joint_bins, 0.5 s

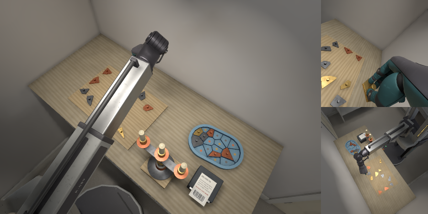R joints -19 101 254 35 -87 -67, 718 348 279, 0 0 -100, 2 100 0, 9, tips 15 36 122, 24 61 123, 7 58 123, -8 30 72, -18 31 65. Torso joints 695. Base. Camera 383 -182 971, 32 37 -87, 76 -65 1

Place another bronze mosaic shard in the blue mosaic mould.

153 146 115 124 118 145 0 128 128 128 128 128 128 128 128 128 128 128 128 128 128 128 128 128 128 128
